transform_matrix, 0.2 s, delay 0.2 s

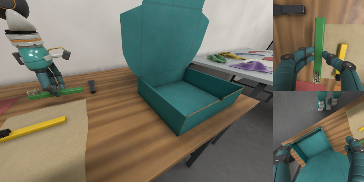R 344 -141 1176, 0 0 -100, 0 100 0, 126, tips 0 -75 146, 12 74 147, -12 74 147. L 476 289 880, 6 3 -100, -90 -44 -6, 17, tips 0 17 145, 12 -18 146, -12 -17 146. Base. Head 0 33. Camera 197 0 1058, 84 0 -55, 0 -100 0
right matrix: -1.000 0.001 -0.003 0.344 0.001 1.000 0.003 -0.141 0.003 0.003 -1.000 1.176; gripper: 0.126; thumb: 0.000 -0.075 0.146; index: 0.012 0.074 0.147; middle: -0.012 0.074 0.147
left matrix: 0.438 -0.897 0.056 0.476 -0.899 -0.437 0.030 0.289 -0.003 -0.063 -0.998 0.880; gripper: 0.017; thumb: 0.000 0.017 0.145; index: 0.012 -0.018 0.146; middle: -0.012 -0.017 0.146
base: 0.000 0.000 0.000
head: 0.001 0.578

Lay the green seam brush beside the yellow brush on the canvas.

right matrix: -1.000 0.001 -0.002 0.344 0.001 1.000 0.003 -0.141 0.002 0.003 -1.000 1.176
left matrix: 0.364 -0.930 0.055 0.498 -0.931 -0.363 0.025 0.234 -0.003 -0.061 -0.998 0.879; gripper: 0.002; thumb: 0.000 0.004 0.140; index: 0.012 -0.009 0.143; middle: -0.012 -0.007 0.143
base: -0.003 0.017 0.071
head: 0.003 0.577
